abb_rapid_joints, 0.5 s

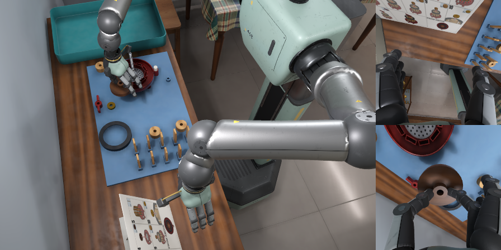R joints 104 35 -119 92 -69 11 15, 573 -231 186, 1 0 -100, -65 76 0, 23, tips 0 -17 145, 23 82 143, 0 23 146, -23 82 143. L joints -40 136 37 101 -70 30 -134, 527 353 345, -1 0 -100, 0 -100 0, 126, tips 0 76 145, 23 -74 147, 0 -74 147, -23 -74 147. Torso joints 804. Base. Camera 664 555 1183, -23 -44 -87, -91 40 4
T_ROB_R: MoveAbsJ [104.3,35.2,-118.6,91.8,-69.0,10.5,15.1], vmax, fine, tool0;
T_ROB_R: g_MoveTo 22.6;
T_ROB_R: Set_thumb [0.0,-17.0,145.0];
T_ROB_R: Set_index [23.0,82.5,142.8];
T_ROB_R: Set_middle [0.0,23.3,146.4];
T_ROB_R: Set_ring [-23.0,82.5,142.8];
T_ROB_L: MoveAbsJ [-39.9,135.9,37.0,101.3,-70.1,30.5,-133.7], vmax, fine, tool0;
T_ROB_L: g_MoveTo 126.1;
T_ROB_L: Set_thumb [0.0,75.7,144.9];
T_ROB_L: Set_index [23.0,-74.1,146.5];
T_ROB_L: Set_middle [0.0,-74.1,146.5];
T_ROB_L: Set_ring [-23.0,-74.1,146.5];
Set_torso [804.4];
Set_base [0.0,0.0,0.0];

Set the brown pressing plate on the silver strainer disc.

T_ROB_R: MoveAbsJ [115.9,52.5,-121.3,106.4,-75.2,11.7,-10.4], vmax, fine, tool0;
T_ROB_R: g_MoveTo 7.7;
T_ROB_R: Set_thumb [0.0,-11.6,143.4];
T_ROB_R: Set_index [23.0,82.6,142.7];
T_ROB_R: Set_middle [0.0,14.8,143.7];
T_ROB_R: Set_ring [-23.0,82.6,142.7];
T_ROB_L: MoveAbsJ [-40.3,136.5,36.4,99.5,-69.7,30.7,-135.0], vmax, fine, tool0;
